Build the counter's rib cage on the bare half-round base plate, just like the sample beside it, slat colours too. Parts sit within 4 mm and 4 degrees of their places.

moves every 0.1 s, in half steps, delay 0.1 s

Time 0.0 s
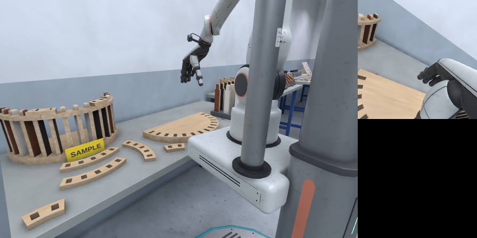C518 R517524505501600500448501586136t521485675i530648677m506649678r482650673l460647646e565425385

hold
B500497500
B501489500
B501478499
R506500502 B502468499
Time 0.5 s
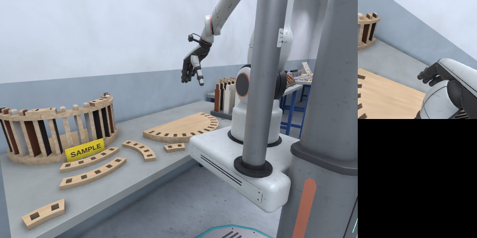C518 R519524507501600500448501586136t521485675i530648677m506649678r482650673l460647646e567425386

B502459499
B503450499
B503444499
B504439499
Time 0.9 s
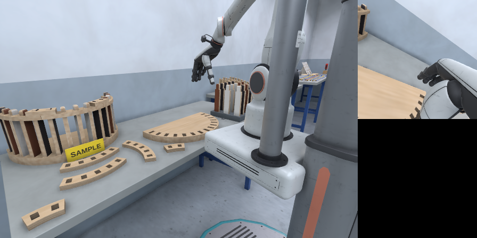C518 R536524518501600500449501586136t521485675i530648677m506649678r482650673l460647646e581425396

B504436498
B504433498
B504434498
B504437498
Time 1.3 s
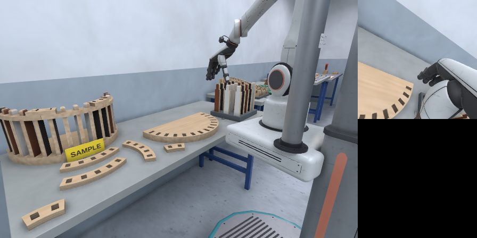C518 R561525535501600500449501586136t521485675i530648677m506649678r482650673l460647646e604425412

B503441499
B503446499
B502453499
B502462499
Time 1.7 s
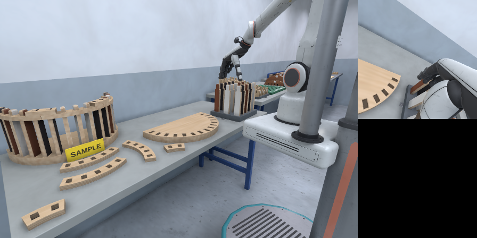C518 R583525550501600500449501586136t521485675i530648677m506649678r482650673l460647646e626425427

B502472499
B501482499
B501492500
hold
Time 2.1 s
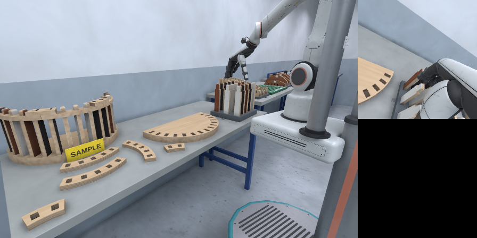C518 R592525556500600499450501586136t521485675i530648677m506649678r482650673l460647646e637425434

hold
hold
hold
hold
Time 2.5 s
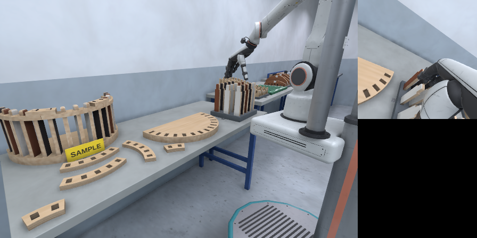C518 R591524556501600500449501586136t521484675i530648677m506649678r482650673l460647646e638425435

Ri499500500m500493500r500499500
Ri496500500m500459494r500474501l501492504
Ri494500500m501425465r501432485l504456508
Ri493500499m503428440r503413443l509416484
Rm504459439r503441428l509421443
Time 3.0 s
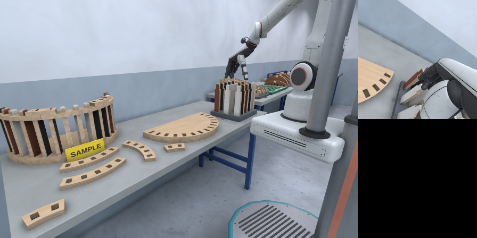C518 R592525556501600500449501586120t521485675i526648677m505603668r482617672l462632652e638425435

Rm502488463r502479442l506460436
Rm500498487l501494461
Rm500499496l500502486
R502500501t500502500i500499500r501500497l501500494
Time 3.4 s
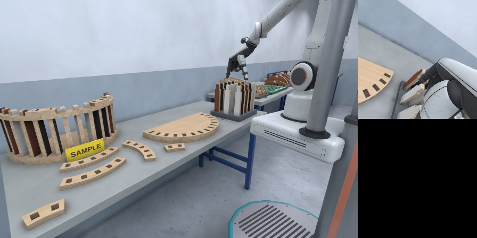C518 R592524556501600500450501586097t521484675i522643678m509562607r485557597l469555591e638425435

R508502507500498500500t500507501i500494500
R516506519500494500500t500512501i500491500r500500499
R530512535500488500500t500515501i500492499
R543516546502486501500t500513500i500491499
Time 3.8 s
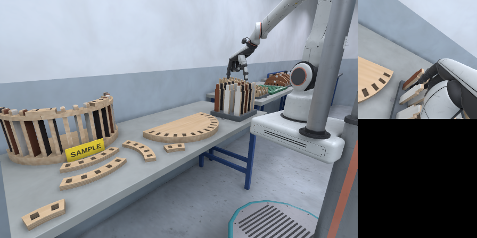C518 R593525558501600500448501585086t522492676i522636679m509562606r486557594l470555585e637425437

R553518558501482503500t500512500i500489500
R559522565501480503500t500512500i500488500
R557522564502480501500t500512500i500488500
R549518552503484499500t500511500i500489500
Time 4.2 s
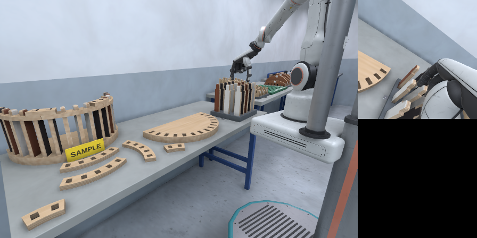C518 R604530570500600500436500577062t522508677i522622678m509562606r486557594l470555585e635425452

R535512537502488501500t500510500i500488500
R521506523500492500500t500510500i500488500
R511502511t500510500i500488500
R504500501t500509500i500495500
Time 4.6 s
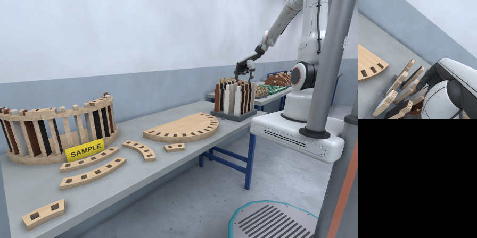C518 R612533579499600499429500570041t522522677i522607678m509562606r486557594l470555585e636427464

Rt500510500i500495500
Rt500504500i500493499m500500499r500500499l500500499
Rt499500500i499498500m500501500r500501500
Rt499500500i500499500r500500501
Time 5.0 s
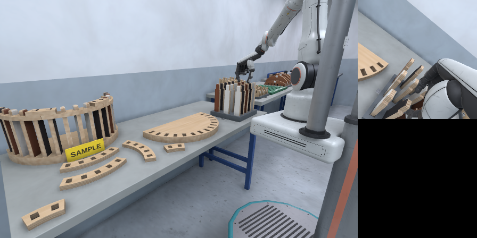C518 R613533579500600499429500570026t522533677i522599678m509561605r486557594l470555585e636427464

Rt501510498i501491498m500500498r500500498l501500498
R500496496t500502500i499500500m500500501r500499500l501500500
Rt501503500i500497500m500500501r500500499
Rt499497501i499505501r500500501
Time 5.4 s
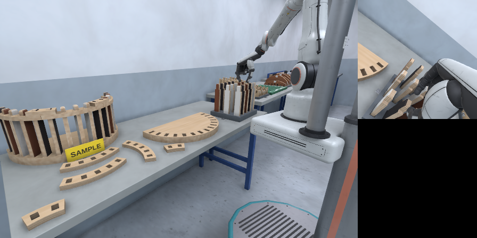C518 R613533579500600500429500570018t522538676i522593677m509562604r486557593l470555583e636427464

hold
hold
R501514496t500502500i500498500
R504530495t501508499i501492499m500500498r500500498l500500499
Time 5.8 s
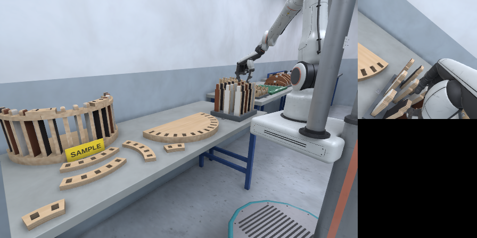C518 R613533579500600500429500570023t521535677i522598678m509562606r486557593l470555584e636427464

R503542497t500503500i500498500m500500499r500500501l500500501
R501546498t500508498i500493498m500500498r500501498l500501498
R501544498t499500500i499500500m500500501r500500501l500500501
R501530498t500505501i500495501
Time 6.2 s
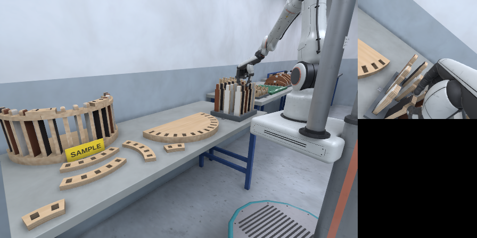C518 R613542578500600499429500570015t522541676i522593677m509562604r486557593l470555584e636428467

R501514498t500499500i500501500
R501504498t501513497i501487497m500500497r500501497l501501498
Rt500503500i500497500m500500501r500501500l501500500
Rt500497501i499504501r500500501
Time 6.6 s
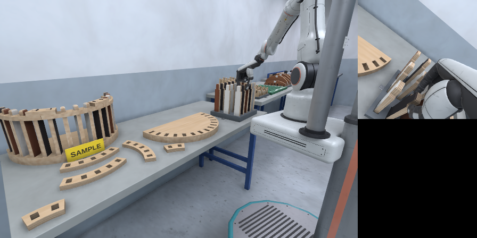C518 R613546578500600499429500570009t522545675i522588677m509562604r486557593l470555584e637429469

Rt501507498i501494498m499500500r500500499l500500499
Rt502518494i503482494m500499495r500500496l500500496
Rt502528491i504473491m500499495l501501496
Rm500500495r500500496l501501496
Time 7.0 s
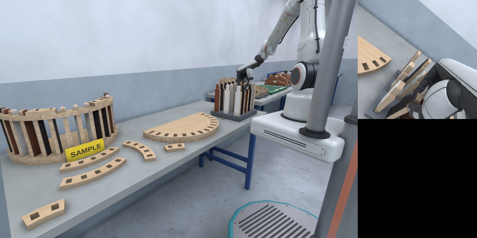C518 R613546578500600500429500570006t522547675i522587677m509562603r486557591l470556582e637429469

R501494498m500500495r500500496l501501496
R501482498r500500496
R501464498m500500496r500501496l500501497
R502442494m500500496r499501496l500501497
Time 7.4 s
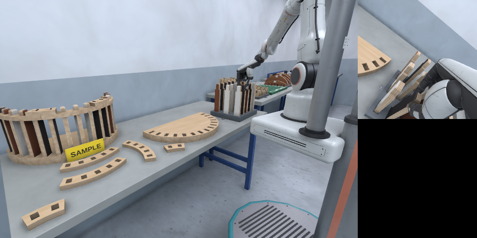C518 R613545578500600500429500570005t521548676i522586677m509561597r486557586l470557577e637428468

R506428489
R519440477m500500496r499501497l500501497
R533462463500500500500
R541484447500498500500t503525491m500501497r500502498l500501498
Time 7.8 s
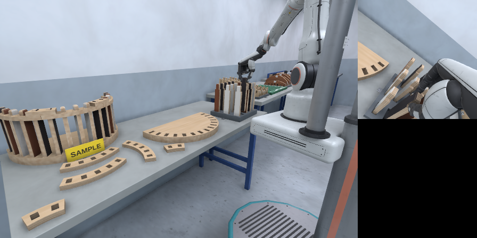C518 R615532576500600500429500570005t521548676i522587677m509562593r486558582l469558574e637427461

R539496436500496500500
R511500431498488499500m500502498r500502499
R477500431498482499500
R447502431498476499500
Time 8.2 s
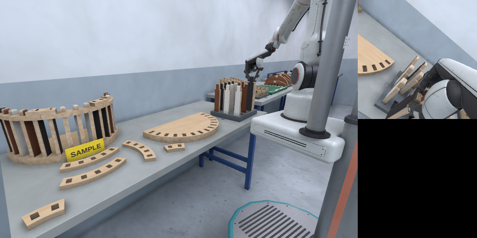C518 R622530563499600501426499567006t521548676i522587677m509563590r486560580l469559572e636425449

R427502428498472499500
R414500433498470499500
R406500443497470501500
R402500454497470501500
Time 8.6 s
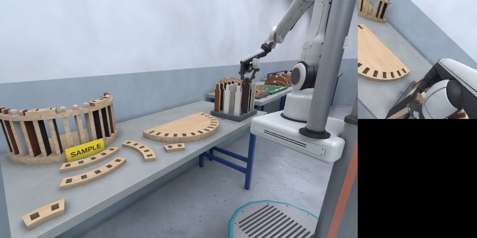C518 R607530548501600502414500551006t521548676i522587677m509564589r486561580l469559572e635425439

R398502459497470501500
R397500461497470503500
R395500461499470504500
R397500461499470504500
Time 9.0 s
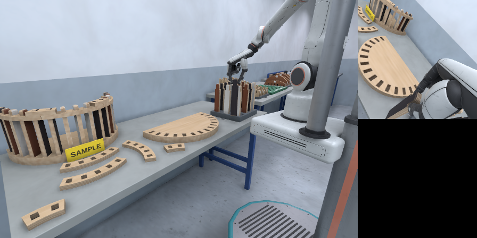C518 R585530539501600500405501531006t521548676i522587677m509564589r486561580l469559572e636425439

R397500461499470504500
R397500461499470504500
R397498461499470504500
R397500461499470504500
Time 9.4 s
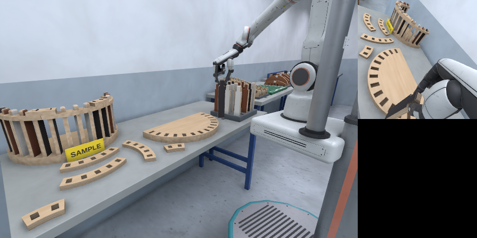C518 R562530531501600500400501508006t521548676i522587677m509564589r486561580l469559572e634425445

R399500462500472504500
R397498461500472504500
R397498461499470504500
R397500461499470504500
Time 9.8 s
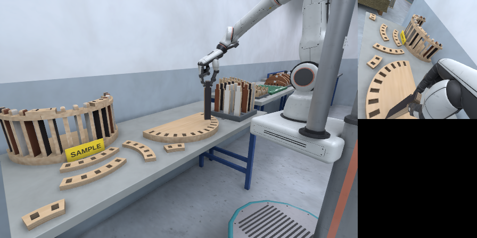C518 R539531522501600501401501486006t521548676i522587677m509564589r486561580l469559572e628426454

R395500461499470504500
R397498461499472504500
R397498461499470504500
R397498461499470504500
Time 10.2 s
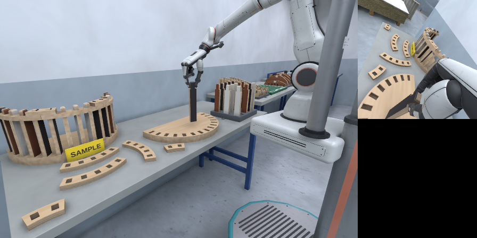C518 R516531514502600500407502464006t521548676i522587677m509564589r486561580l469559572e615429463

R397498461499472504500
R397498461500472504500
R397498461500470504500
R399500462499470504500
